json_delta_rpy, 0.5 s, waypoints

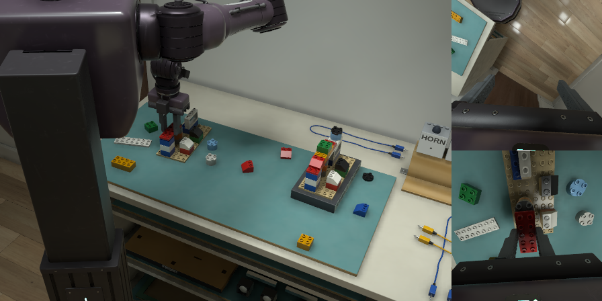R 374 -173 92, 0 0 -100, -45 -89 0, 31. L 433 353 455, 0 0 -100, 0 100 0, 110. Base. Camera -922 -262 991, 80 -5 -60, -5 -100 1

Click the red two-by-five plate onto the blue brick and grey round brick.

{"right": {"position": {"x": 0.1, "y": -1.7, "z": -7.0}, "grip": 0.00}, "left": {"position": {"x": -0.6, "y": 0.2, "z": 0.3}}, "base": {"forward": -0.1, "left": 0.0, "turn_left": 0.0}}
